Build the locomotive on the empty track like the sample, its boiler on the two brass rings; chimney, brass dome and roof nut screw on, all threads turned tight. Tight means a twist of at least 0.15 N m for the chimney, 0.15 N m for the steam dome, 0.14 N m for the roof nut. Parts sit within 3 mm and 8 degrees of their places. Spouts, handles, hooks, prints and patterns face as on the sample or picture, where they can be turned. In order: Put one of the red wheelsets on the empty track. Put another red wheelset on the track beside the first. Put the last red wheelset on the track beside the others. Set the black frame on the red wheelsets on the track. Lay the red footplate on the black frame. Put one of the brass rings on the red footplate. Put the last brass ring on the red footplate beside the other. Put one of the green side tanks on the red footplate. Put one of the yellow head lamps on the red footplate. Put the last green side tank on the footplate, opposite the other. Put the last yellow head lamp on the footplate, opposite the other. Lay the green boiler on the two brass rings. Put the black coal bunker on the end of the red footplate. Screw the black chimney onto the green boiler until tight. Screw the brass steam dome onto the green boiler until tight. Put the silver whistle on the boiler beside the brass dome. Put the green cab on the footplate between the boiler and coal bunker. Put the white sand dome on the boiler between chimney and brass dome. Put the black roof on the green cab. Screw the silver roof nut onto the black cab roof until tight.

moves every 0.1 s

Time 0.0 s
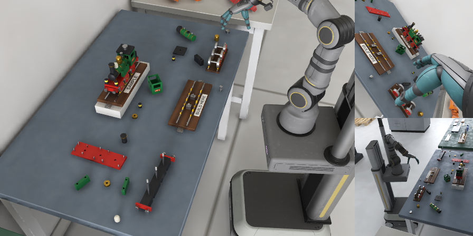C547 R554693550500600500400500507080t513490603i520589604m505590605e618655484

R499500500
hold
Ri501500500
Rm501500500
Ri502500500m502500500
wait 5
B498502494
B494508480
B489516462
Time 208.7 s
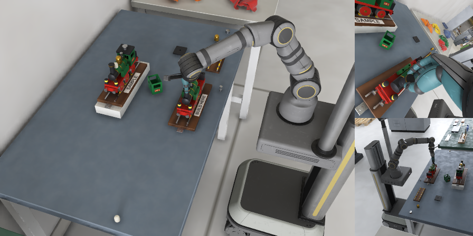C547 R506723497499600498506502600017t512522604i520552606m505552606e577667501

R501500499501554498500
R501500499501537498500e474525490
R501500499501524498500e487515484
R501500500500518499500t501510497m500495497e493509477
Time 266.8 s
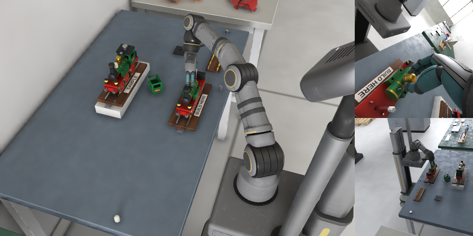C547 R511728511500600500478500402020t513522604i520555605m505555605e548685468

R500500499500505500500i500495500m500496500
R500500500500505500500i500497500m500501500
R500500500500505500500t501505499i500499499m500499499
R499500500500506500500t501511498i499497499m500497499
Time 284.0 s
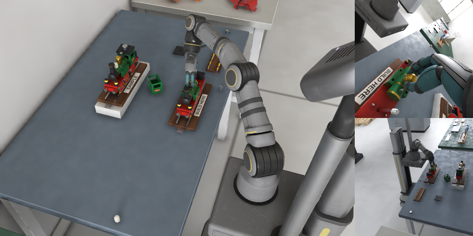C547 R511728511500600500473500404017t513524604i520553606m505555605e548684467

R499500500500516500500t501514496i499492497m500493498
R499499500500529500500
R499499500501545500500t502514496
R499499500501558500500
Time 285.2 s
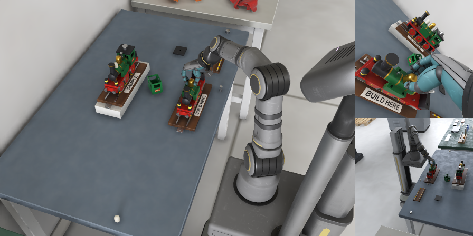C547 R511728511502600499416502554016t512524604i521552605m505554605e559657431

R501500501501559501500
R500499501501554501500t503512497i498494498m500494497
R499499501501552501500t503513496i498493498
R498500501501551501500t503514496m500494497
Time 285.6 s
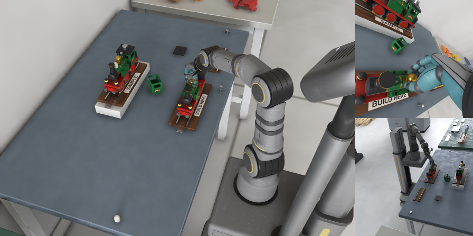C547 R511728511501600499460502592016t512524604i521553605m505554605e559655423

R498500501501554500500
R499499501502557500500
R500499502502563499500
R500499502502568499500e477511534
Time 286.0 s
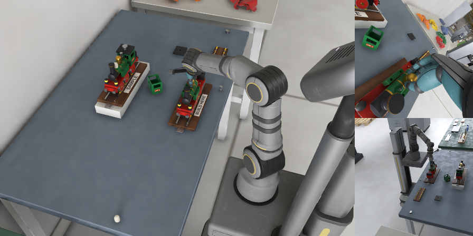C547 R511728511500600499521501598016t513525604i521553606m505555605e555656426

R500499502502571499500
R501499501502573499500
R501499500501573499500
R501499500501573499500
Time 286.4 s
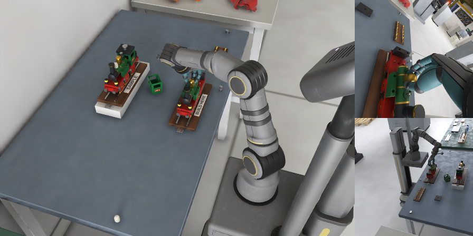C547 R511728511500600500578500562016t513524604i521553605m505554605e546662439

R500500500500572499500
R500500500500570499500
R500500499500562500500e478540539
R500500499500551500500
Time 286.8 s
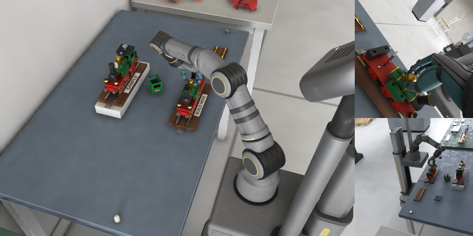C547 R511728511500600501599500484016t513524604i521553605m505554605e536674452

R501499499499533500500
R500499499499518500500t503512497m500494498
Rt503510498i498494499m500495499
Ri498494498
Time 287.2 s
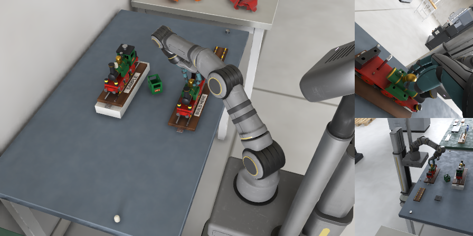C547 R511728511500600500593500463017t513524605i520553606m505554605e534680457

hold
Rm500496498
R500500500500499500500t501505498i500497499m500498499
R500500500500498500500t499500500i500500501m500501500
R500500500500489500500t500499500i500501500m500501500
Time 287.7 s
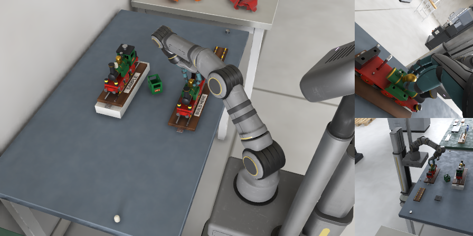C547 R511728511500600500593500463018t513523605i521553606m505554605e534680457

R500499500500477500500t500499500i500502500m500502500
R500500500500460500500t500498500i500502500m500502500
R500499500500445500500t500497500i500504500m500503500
R500499499500435500500t500496500i500505500m500504500
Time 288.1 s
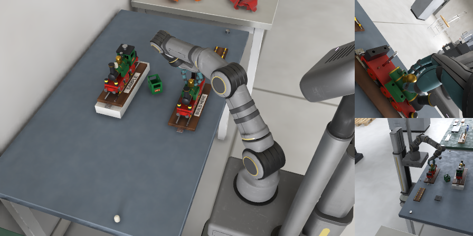C547 R511728511500600500599500489022t513521605i521555606m506556605e537673451

R500499499500430500500t500498500m500503500
R500499499500428500500t499500500
R499499499500427499500
R500499500500427499500
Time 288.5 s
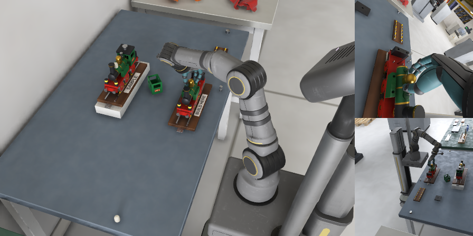C547 R511728511500600500580500560028t513518605i521560606m506559605e547661437

R499500499500427500500
R499500499500430500500
R499500500500436500500
R499499501501441501500
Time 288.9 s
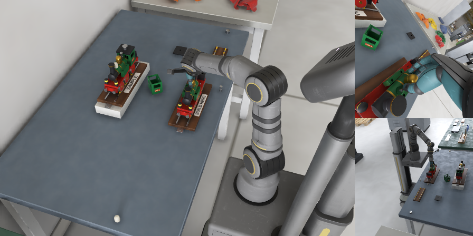C547 R511728510501600498505502600028t513519605i520560606m506559605e556656425

R500499502501446501500
R500499502501449501500
R501499503502450500500
R500499503501447501500
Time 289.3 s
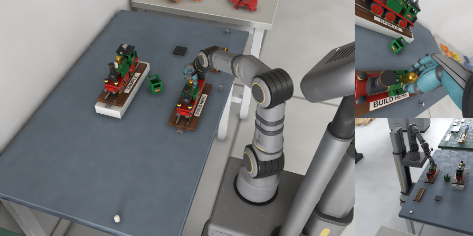C547 R511728510501600498450502587028t513519605i521560606m506560605e559656423

R499498502501442501500
R498498501501437502500
R497498501501431502500e503513547
R497498501501428502500
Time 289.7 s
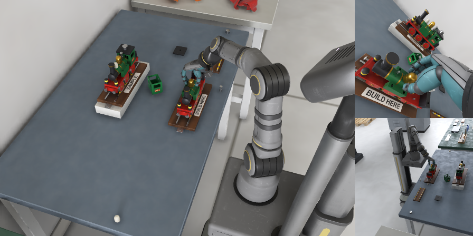C547 R511728511502600499412502547028t513519605i521560606m506560605e559658433

R499499501500427502500
R500499501500427501500
R501500500499427501500
R500501500499427500500
